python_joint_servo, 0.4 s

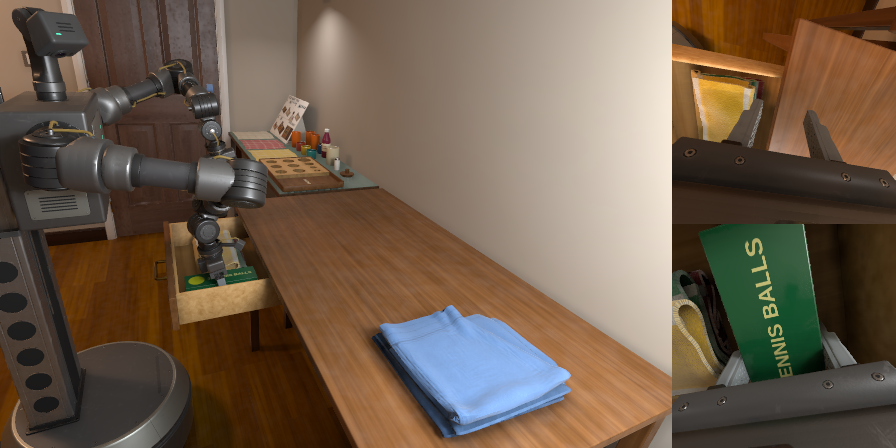R joints 85 18 -123 122 -65 -34 14, 402 -161 673, 21 0 -98, -4 -100 0, 68. L joints 112 31 -114 122 -69 -6 87, 504 213 873, 26 -1 -97, 96 -3 26, 51. Torso joints 625. Base. Camera 244 -1202 1353, 41 81 -41, 90 -43 6
right.servo_j([1.476, 0.314, -2.142, 2.135, -1.141, -0.594, 0.242])
right.gripper.move(0.068)
left.servo_j([1.952, 0.545, -1.989, 2.135, -1.207, -0.102, 1.518])
left.gripper.move(0.051)
torso.move(0.625)
base.move(0.000, 0.000, 0.000)

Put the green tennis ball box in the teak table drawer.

right.servo_j([1.466, 0.315, -2.143, 2.122, -1.134, -0.599, 0.228])
right.gripper.move(0.066)
